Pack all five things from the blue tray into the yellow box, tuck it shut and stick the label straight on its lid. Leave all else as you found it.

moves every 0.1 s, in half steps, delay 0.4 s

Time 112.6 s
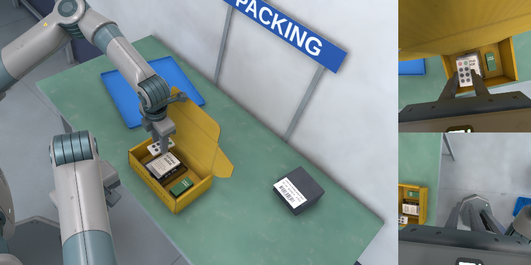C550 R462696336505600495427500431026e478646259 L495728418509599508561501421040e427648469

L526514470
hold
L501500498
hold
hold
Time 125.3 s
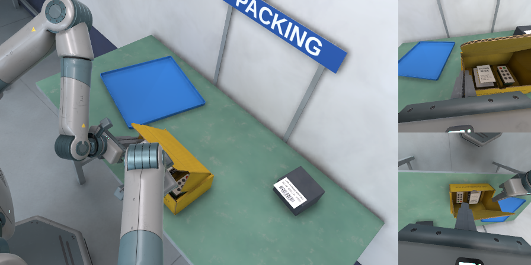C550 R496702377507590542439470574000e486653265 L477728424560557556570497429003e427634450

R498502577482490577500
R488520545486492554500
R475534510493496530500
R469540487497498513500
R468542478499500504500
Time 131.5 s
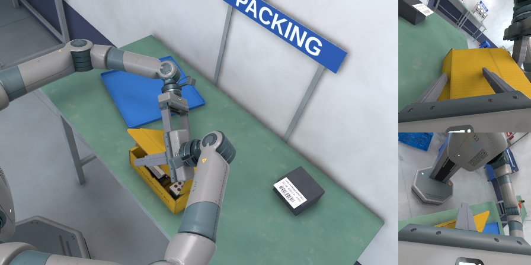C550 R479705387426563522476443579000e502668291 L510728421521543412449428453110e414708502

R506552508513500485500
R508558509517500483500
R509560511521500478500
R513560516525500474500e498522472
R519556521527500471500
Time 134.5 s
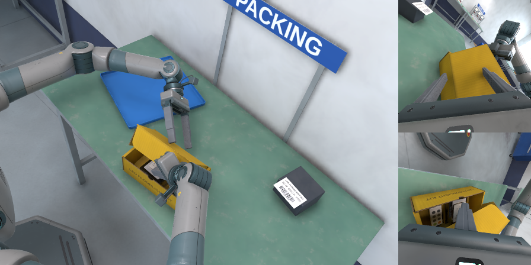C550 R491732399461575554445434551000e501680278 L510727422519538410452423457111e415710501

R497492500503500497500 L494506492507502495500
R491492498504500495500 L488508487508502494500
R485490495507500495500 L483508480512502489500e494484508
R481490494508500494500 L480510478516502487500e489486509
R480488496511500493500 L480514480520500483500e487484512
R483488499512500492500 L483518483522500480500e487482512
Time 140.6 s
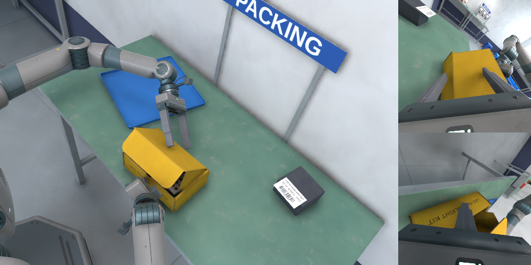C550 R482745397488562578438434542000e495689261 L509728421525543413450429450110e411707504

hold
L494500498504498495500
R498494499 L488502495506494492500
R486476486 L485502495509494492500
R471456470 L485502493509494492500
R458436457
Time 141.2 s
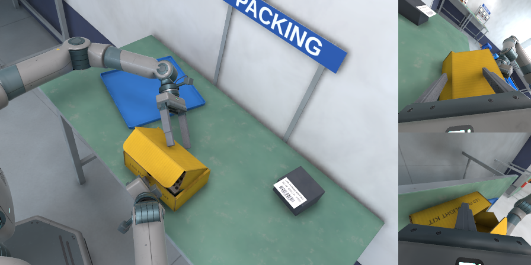C550 R482745398488562577438434543000e495688262 L509728421525543413451428451110e411708504

R455422454e466470453
R465412465e470462464 L496498499
R479408482
R494420500
R507440514
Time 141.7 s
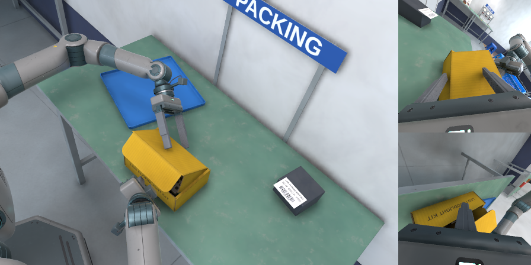C550 R478738393489562578438434544000e493687257 L508729420530546416450433445110e408706507

R522468527
R531492534
R531512537
R528526532
R524526528
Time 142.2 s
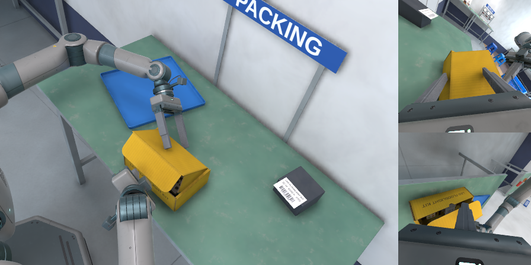C550 R476722391489562577438435544000e489679253 L508729420530546417450434445110e408706507

R522522527
R522516524
R517510520e512496523
R511506515e510500513
Re505496510
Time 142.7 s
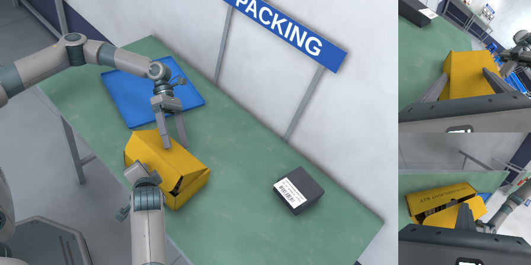C550 R482725397488562577438434543000e493680260 L507729420530546417450434445110e408706507

R500500503
hold
hold
R496502499 L495502496505500494500
R495506496 L494504495511500491500
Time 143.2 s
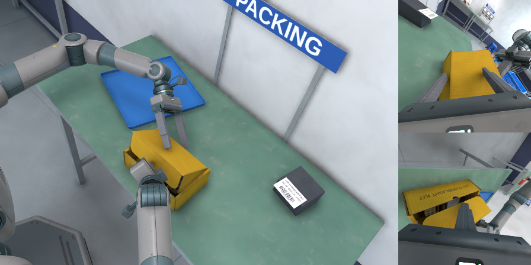C550 R485727401488562578438434543000e495680263 L507729420530546417450434445110e408706507

R495508496 L492506494514500486500
R497506497 L492508494516500485500
R496506499 L492508494516500485500e492482506
R494502498 L492508494517500486500e497478503
R491498492 L491510495519502484500e497474503
R486492483 L491512492520502483500e493476505
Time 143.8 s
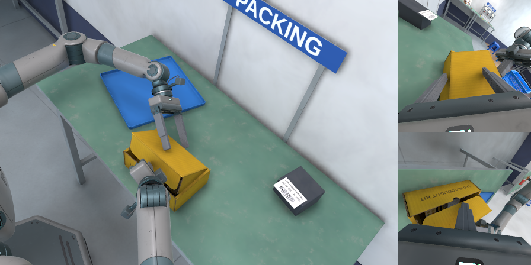C550 R485728400489562577438434544000e495680263 L507729419533548419447438442110e407705507

R485480469 L491514492522500480500e495476506
R484468454 L491516492525500477500e495474503
R485456440 L491514492527500478500
R490446431 L491514492528502476500
R495440425 L491516492528502476500
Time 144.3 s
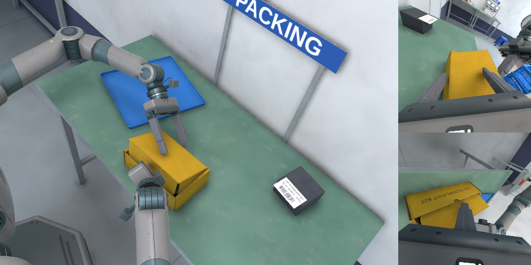C550 R484729399489562577438434544000e494681262 L506730418538553424441451436110e405700509

R498434428 L491516495525500477500
R500436435 L493516496522500480500
R501442446 L493512496520500483500
R500460466 L494508498
L494502500505502497518
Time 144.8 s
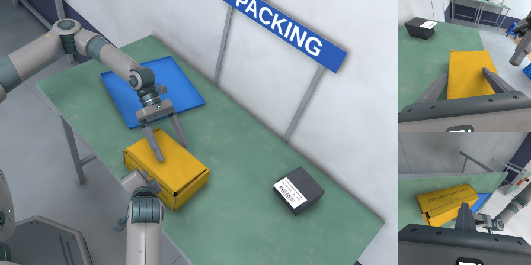C550 R482720387489562578438434544000e487680250 L505733417547559435435473429110e403693510

L493492505496502505500
L490482512489500509500
L481468526489500509500e478502513
L472458536e465492520
R497498500 L468442541e458478522
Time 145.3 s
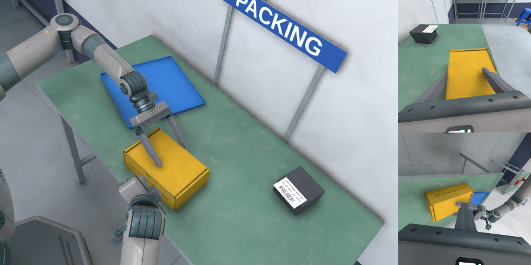C550 R483710377489562578438434543000e480681241 L504735416554561442433489427113e403689510

L469430537
L474424528
L482430518
L488450511
hold
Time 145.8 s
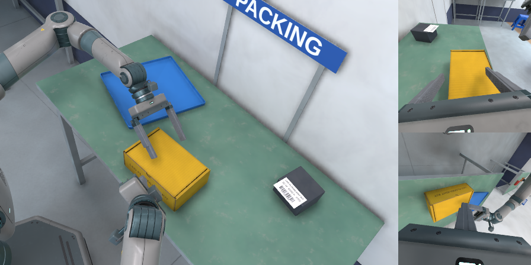C550 R483710377489562578438434543000e480682241 L501730421551561439434482427128e398688513

hold
hold
hold
B501497497
B503486489
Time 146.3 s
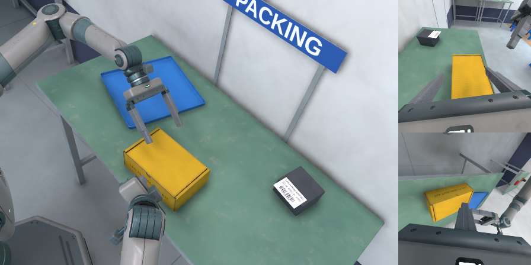C550 R483710377489562578438434543000e480682241 L497718425551561438433482428128e393683515

B506472478
B509459467
L505500488 B511449458
B512443453
B512442453
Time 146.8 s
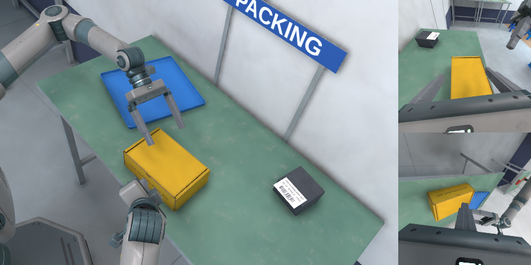C550 R485710372491563577439435545000e480682238 L500717421549560437432482429128e397684512

B511445455
B510452461
B508463469
B505476479
hold
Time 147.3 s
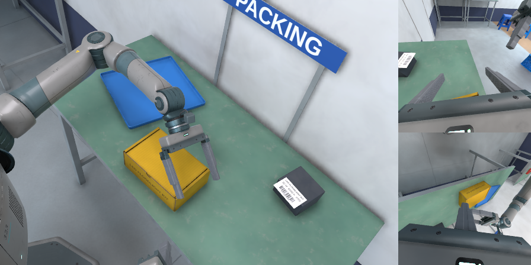C550 R504710326503562578447434554000e476682198 L527717371538561430421482441128e437684482

hold
hold
hold
hold
hold
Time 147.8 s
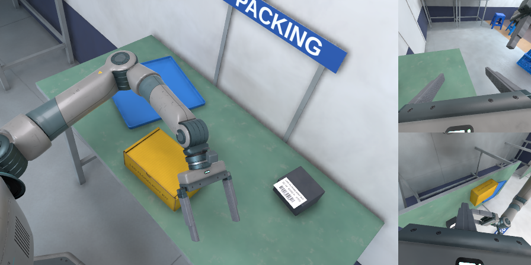C550 R510710303509562578452434558000e471681173 L536717346532561428417482448128e459684460

hold
hold
hold
hold
hold
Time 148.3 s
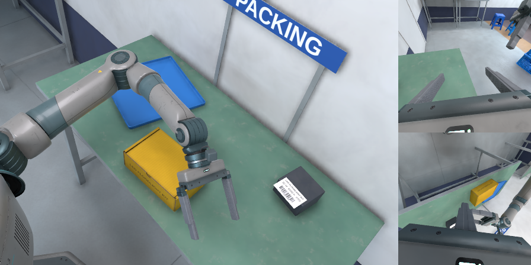C550 R510710303509562578452434558000e471682174 L536717346532561427417482448128e459684460

R513478537513498503500
R527458576526494506500
R543442607538494508500
R556436619545496509500 L499496507500500500474
R566432620546502510500 L504484529497498503500
R575432616548506509500 L512468557498496506476
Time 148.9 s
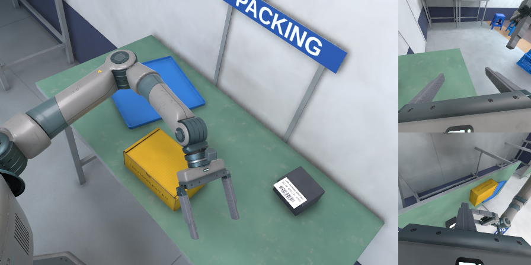C550 R510709305509561579452433557000e471681174 L536717347532561427417482448128e459684460

R584436614546510510500 L524456586497492510500
R593444610546516510540 L534454605497490513475
R602452605543520511540 L550458611495488515500e484498513
R610462599542524512540 L564468607495486515487e500496500
R618474593539530512512 L583482597500480513500e513492488
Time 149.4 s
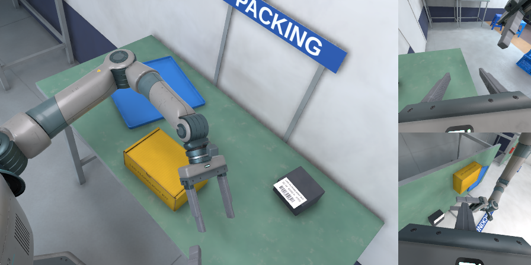C550 R521697328504536593457417534000e488683187 L537715350532561427418480447089e457684462

R625486585536534513500 L599500581502476513474e532492472
R628502578532538514500 L613518565508470509500e545490460
R629516571527540515500 L623530547512468505488e555488447
R630536563523542517500e547472605 L627538532514466499500e556488443
R628552556518546518500e544478611 L631542522515464495487
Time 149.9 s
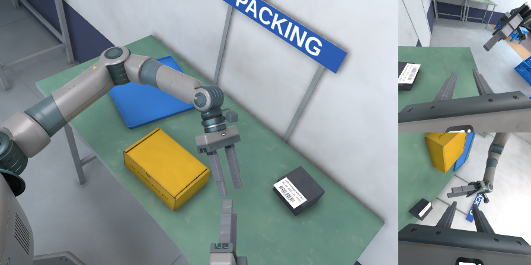C550 R543688350514508599468406513049e503690204 L548708372533562429425471441051e455683464

R623570550513548519500e541482616 L632542518519464490500
R616584543507548522500e537484620 L635542518520464486500
R604602536502548523500e531488621 L634538522521464481500
R593614529498548524500 L634536528521462478500
R579628525494548526500 L628532535521464478500
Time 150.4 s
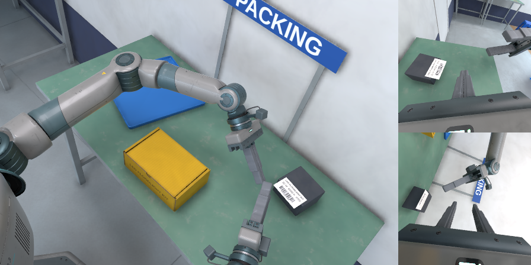C550 R569692365540493591481402501049e513686224 L573714383544568441441473424000e465681455

R566634522489546528500e517510625 L617532542519466477500
R550638516485542527500e511510620 L588534538517472480500
R535628511485538524500e506512610 L558536528511480483500
R519590506487526518500 L530526515
L512514505
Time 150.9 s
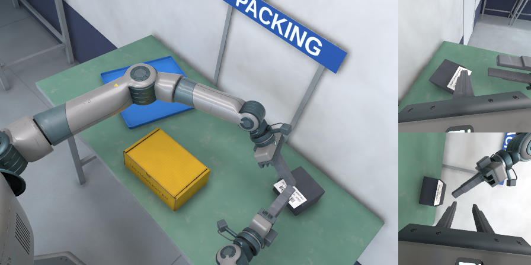C550 R591713374568500573497400503049e519685248 L601723389563568464460489409000e477680440

R501516498
hold
hold
hold
hold
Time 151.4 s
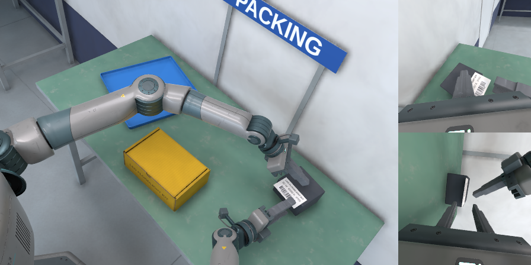C550 R598736377581516556513401509049e520687266 L613729395573564478471499404000e481683433

R497496497
R498496496 L497498497
hold
hold
L497498497
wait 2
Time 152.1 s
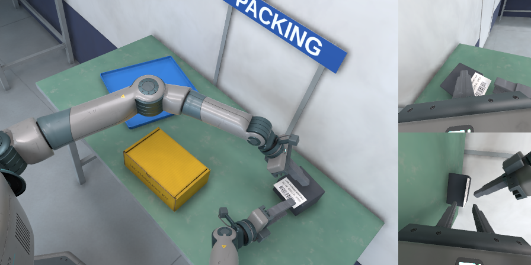C550 R598737377582518555515402510049e520686267 L613730395574564478472500404000e481683433

R512500505500500500481 L498512496
R527504512500500500473 L500526494
R537506518 L500534494
R536506520 L498530496500498500500
R524502515 L498524496
R510500506501500498478 L497522497
L497520497
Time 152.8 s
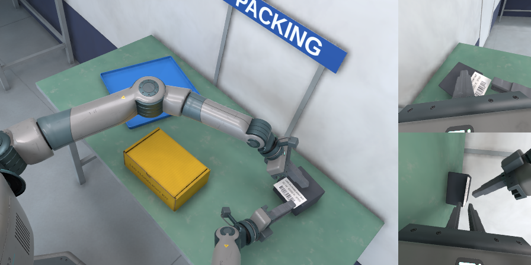C550 R601737378582518555515402510022e520687268 L614732394574564478472500404000e482684433

L497520497
L496524499e508514491
R500498500 L496528499e509512489
R500494500 L496532499
R500490500 L497536500
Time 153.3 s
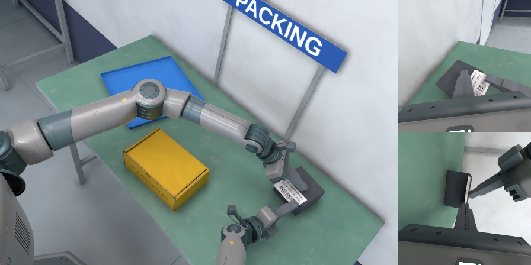C550 R605738380582517555514402510000e520690271 L614736394575563479473500404000e482687433

R500486500 L497540500
R500484500 L496542502
R500482500 L494546500
R501482498
R501488498
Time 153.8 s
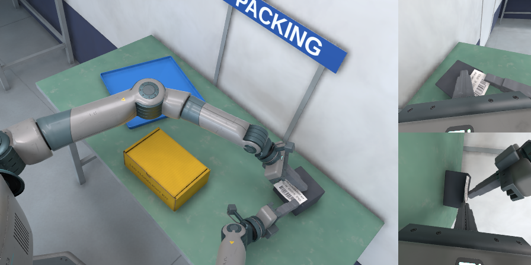C550 R605737380582517555514401510000e520690272 L614736394576562478473500404000e482687433

L496548502
hold
hold
R502500501
hold
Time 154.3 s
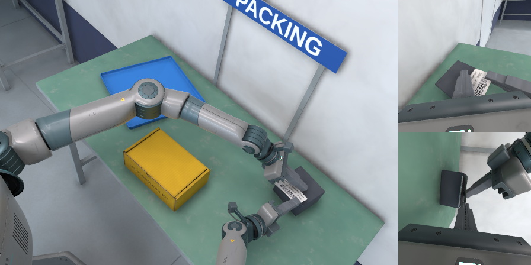C550 R604733380582517555514401510000e520688271 L614736393576561478473500404000e482687433

R503502503
R506502502 L496548502504500511500
hold
hold
R502502501
hold
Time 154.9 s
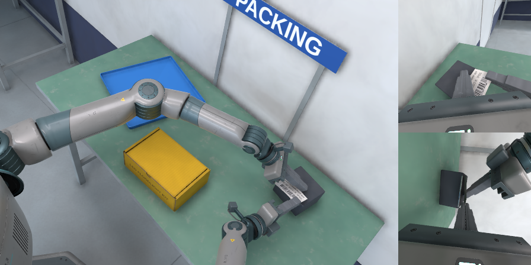C550 R605733380582517555514401510000e520688271 L614736393577560478473500404000e482687433

hold
L494518500
L492490501
L480474504504502511500
R494494498e499490504 L461460506505504510500
R475476486500500500500 L424452512506506508500e464452548
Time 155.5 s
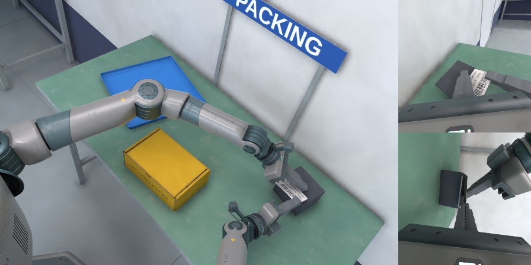C550 R605733381582517555514401510000e520688272 L614736394576561478472500404000e482687433

R450460478 L388456520509508511500e445446571
R422458484500498503500 L366472525510512513500e429448584
R400466497499496504500 L358480528510514516500e423456584
R384474516499492504500 L353486530509514518500e421464580
R372480530499492504500 L351488530510514519500e421470574
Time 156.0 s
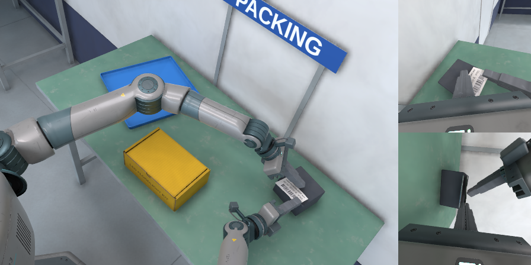C550 R605734380581517555514402510000e520686271 L609732395572566479471501404000e479682437

R367486539499490504500 L349488529510516519500e420474569
R364488542498490506500 L349486526512518520510
R363490544498488506500 L350486528512518520500
R363490544496488507500e490472533 L350484528512518520500
R363490541496488507500e488470539 L349484529510518519500e418488551
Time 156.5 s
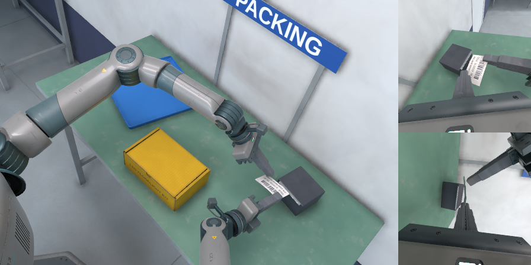C550 R585727381579519558516402511000e518675266 L581727401564574478463504407000e462672454

R363488541495488506500e485464545 L349482529509518521500e417488548
R361486539495488506500e484464550 L349480529509518521500e418490543
R363486538493488505500e483464554 L350480528509518521500e418496541
R363488538493488505500e479466558 L350478528509518518500e417500539
R363488538493488505500e475466566 L352478529509518518500e416506536
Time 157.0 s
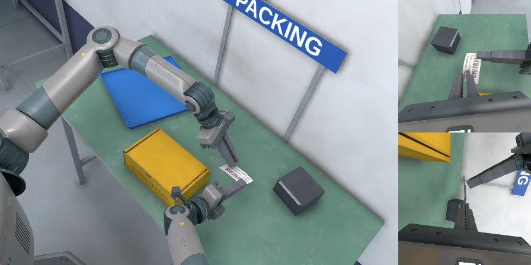C550 R557725389574524563519403514000e516669272 L550724406551583477452506413010e444667467

R363488538493490505500e472466570 L352478529506518518500e413510534
R367492536493490505500e469474576 L355482526506516518500
R385502531495492503500e474486570 L370490523505514515500
R411512524495492503500e480496557 L392500519505512512500
R446512514 L431504513502508510500
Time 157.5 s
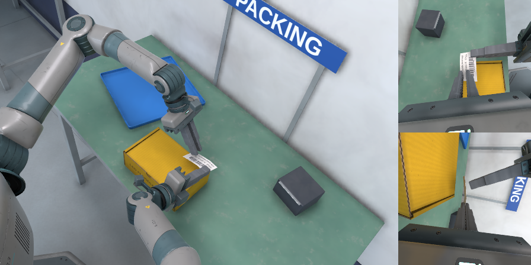C550 R528722398567530568522404520000e512661283 L520720413538590477441504419010e425666476

L465502504
R490502499
hold
hold
hold
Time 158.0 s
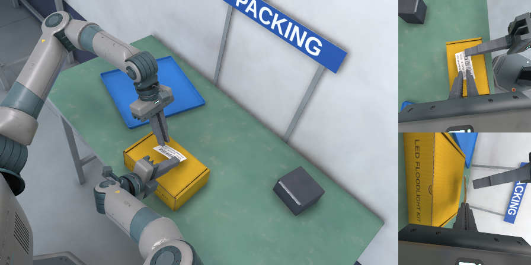C550 R506723404562534570523406526000e507657296 L495719417527593477434501425010e409670482

hold
hold
R497496495
hold
hold
hold
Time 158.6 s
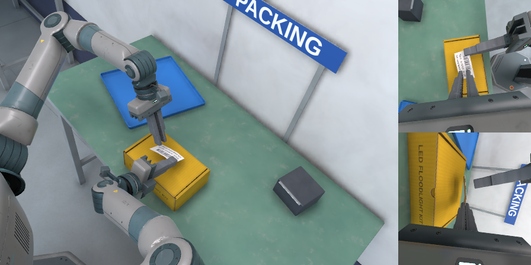C550 R505723404562535571523406526000e506657297 L494719418525594477433500426010e409670482

hold
R498516499 L500518497500502500500
R497534497500502500500 L500536497
R497544497 L500552497
R498542499 L498556499501502498500
R500530497 L498554499
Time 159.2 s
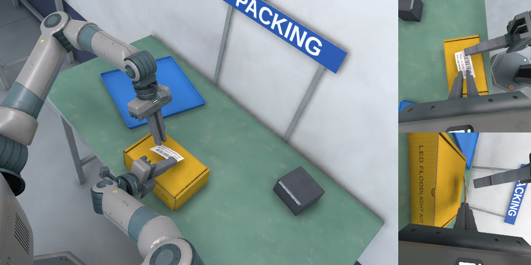C550 R505723404562534571523406526000e506657297 L494719418525594477433500426010e409670482

R498522496 L497548497
R497512497 L497540497
L498534499
L498528499
L498520499
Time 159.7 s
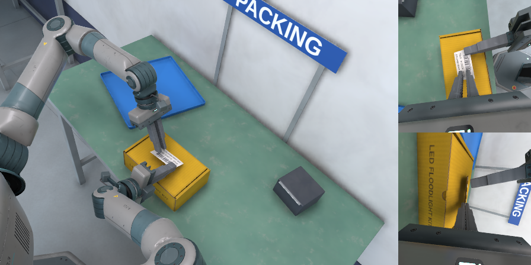C550 R505731404562535570523406526000e508663299 L494730418525594477432500427010e409674483

L497514497
R501498496500502500510
R501498496500500500509
hold
R500498497500500500500
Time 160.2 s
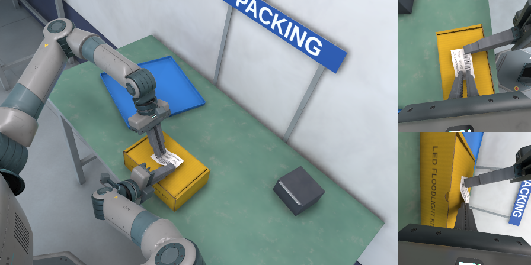C550 R505732404562535570523406526000e508665300 L494735418526594477432501427010e409677484

R497498495e496494505
R483490480
R469480463
R466472450 L498502499
R477468444500500500518 L500492497500500506500
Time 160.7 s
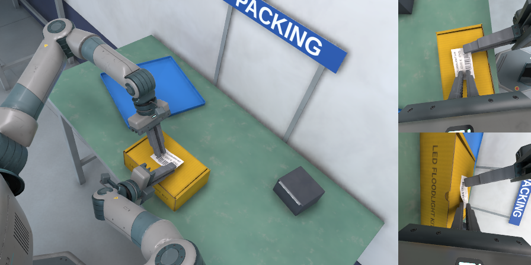C550 R505732404562535570523406526008e509665300 L494735418526594477432501427010e408677484

R505460436e505466439 L505484491511500515500
R534454426500500500531e508456407 L511478483522500524500e585436462
R559444416e508452376 L519482474529500530500e615420443
R573440408500500500515e504452354 L523494473532500533500
R578438406e499458341 L521510476528500529500
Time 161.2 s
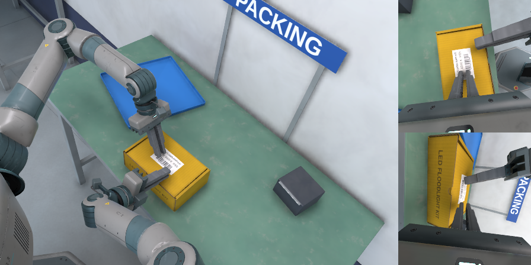C550 R500728395562535570523406526022e508661297 L494735418525594477432500427010e409677483

R576438407500500500510e489464343 L517520480523500522500
R567444418e484472358 L510526488
R557452430e481480384 L504526493508500506500
R536468455e487488423 L500518497
R518482476e492496459 L498514499
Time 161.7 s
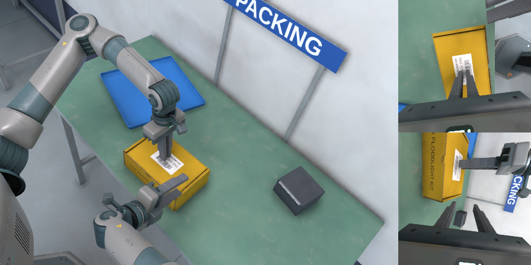C550 R514717378562535570523406526064e510652272 L498734413504600495432499427010e430664473

Re498500487 L498504499
L500492497
L510484488
L519480477
L526486470
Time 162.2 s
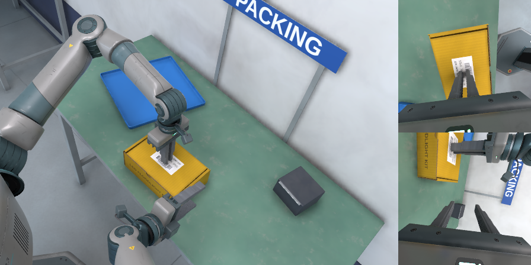C550 R522710368562535570523406526064e507647250 L499736412500600501432501427010e437661469

L526500470
L519516477
L512526486
L504522493
hold
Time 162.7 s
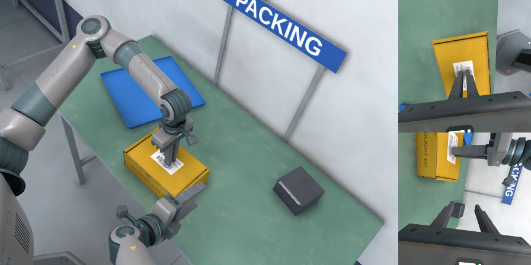C550 R523710367562535570523406526064e507647250 L503734409500600500432500427010e440660467

hold
L500514497
R501500498
hold
hold
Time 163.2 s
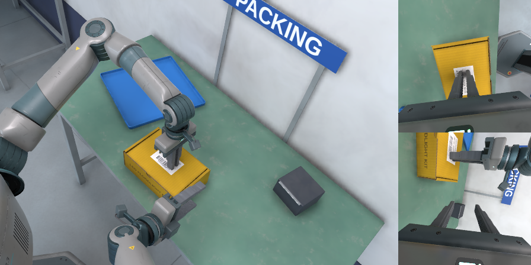C550 R523709368562535570523406526064e507647250 L505736408500600501432501427010e443660465

hold
R503500497
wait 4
L497492500497500500500
L492472503496500499513
L476452519492500494500
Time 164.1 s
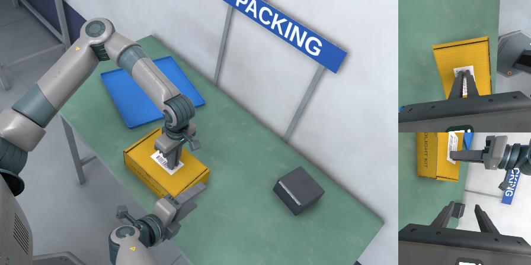C550 R523710367562535570523406526064e507647250 L505736408500600501432501427010e443660465

L456438536491500489515e420496545
L439432553486500486500e388508560
L431430562483500483516
L427430567482500482500
L427432567483500483510
L433438561486500486500
